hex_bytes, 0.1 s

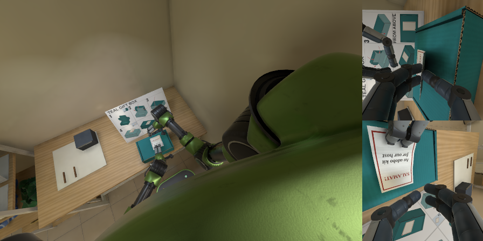R -201 831 330, -58 76 -28, -69 -64 -34, 5, tips 0 -12 146, 12 11 147, -12 11 147. L -155 872 244, -23 48 85, 18 88 -45, 0, tips 0 6 144, 12 -7 146, -12 -7 146. Base. Camera 1810, 0 89 46, 100 0 0

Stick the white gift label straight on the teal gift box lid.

839785898800800800F508008008008008008008008008007FE7EE81A8007E77F1FEE800800800800800800800800800800800800
